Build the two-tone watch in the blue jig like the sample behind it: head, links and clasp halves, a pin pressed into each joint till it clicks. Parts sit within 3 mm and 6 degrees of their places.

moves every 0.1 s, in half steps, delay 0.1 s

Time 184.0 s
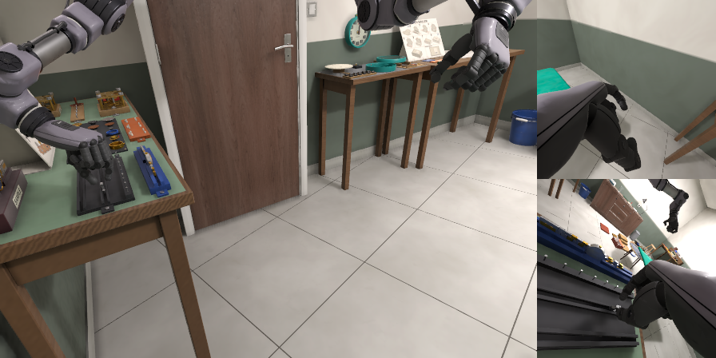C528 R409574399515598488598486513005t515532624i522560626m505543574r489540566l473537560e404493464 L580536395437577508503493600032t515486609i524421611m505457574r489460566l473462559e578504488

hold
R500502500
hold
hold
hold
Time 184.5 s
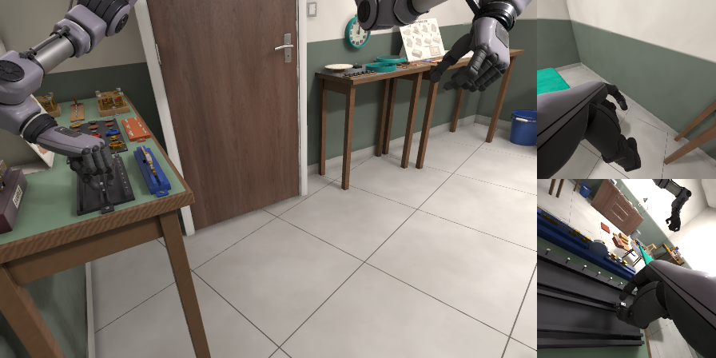C528 R408576399515598488598487513005t515532624i522560626m505543574r489540566l473537560e406493462 L580536395437577508503493600032t515486609i524421611m505457574r489460566l473462559e578504488

hold
Rt500503500i500497500
Rt500504500i500495500
Rt500504500
Rt500504500i500495500
Rt500504500i500495500
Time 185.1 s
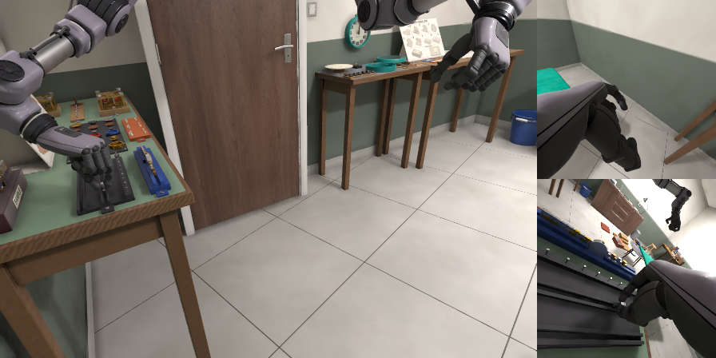C528 R409576399515598488598487513000t515536624i521556626m505543574r489540566l473537560e406494462 L580536395437577508503493600032t515486609i524421611m505457574r489460566l473462559e578504488

Rt500504500i500494500
Rt500501500i500498499m500500499
Rr500500499l500500499
Rm500500498
Rt501501499r500500498
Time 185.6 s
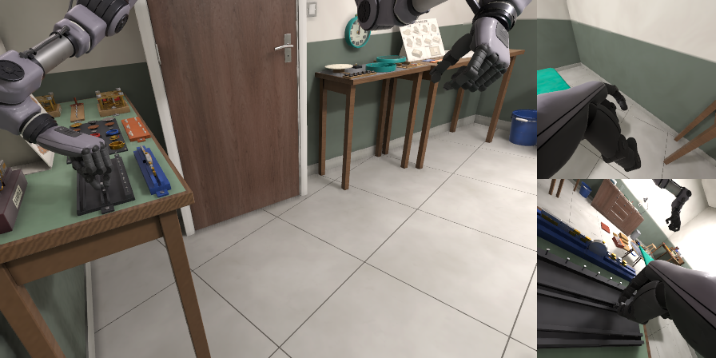C528 R408576399515598488598487513000t515537625i521554626m505543573r489540565l473537559e406493462 L580536395437577508503493600032t515486609i524421611m505457574r489460566l473462559e578504488

Rl500500499
hold
hold
R500480500
R501460498500502503500
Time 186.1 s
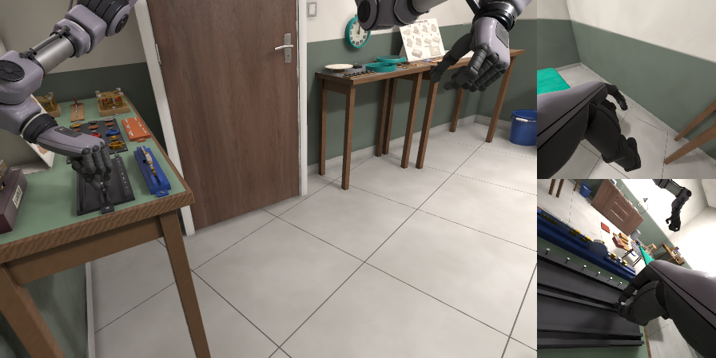C528 R409576398515598488598487513000t515537624i521554626m505543572r489540564l473537558e406494462 L580536395437577508503493600032t515486609i524421611m505457574r489460566l473462559e578504488

R508454496503510512500
R522462494507522520500
R535476493507534525500
R541488495504544528500
R544492500502550524500
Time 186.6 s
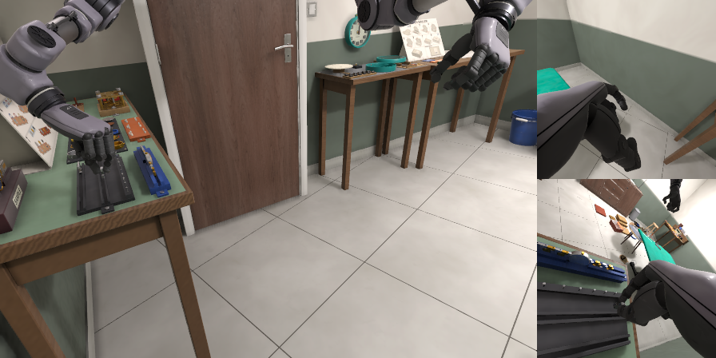C528 R413567397496600491600503494000t515537624i521554626m505543572r489540564l473537558e395491474 L580536395437577508503493600032t515486609i524421611m505457574r489460566l473462559e578504488

R545494503499556519500
R538494506498558513500
R534494508496560509500
R528496509495564506500
R524500508495568504500
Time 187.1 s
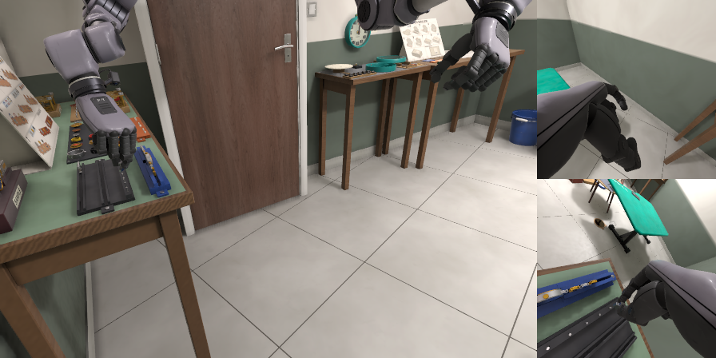C528 R423565399478598498581517444000t515537624i521554626m505543572r489540564l473537558e395495488 L580536395437577508503493600032t515486609i524421611m505457574r489460566l473462559e578504488

R518500506494576501500
R515500503496582499500
R509502502496586499500t500502500
R507504500494590501500
R504506501493596502500
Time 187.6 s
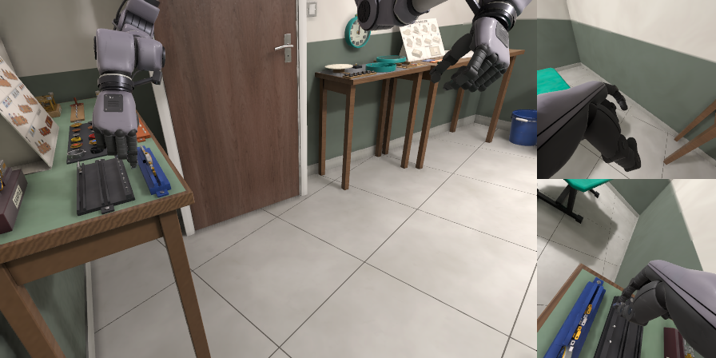C528 R427565401481598510521514403000t515537624i521554626m505543572r489540564l473537558e407507497 L580536395437577508503493600032t515486609i524421611m505457574r489460566l473462559e578504488

R503506502492598501500
R505508504490602503500
R507508508491602506500
R516508512490600510500
R521508515488598516500
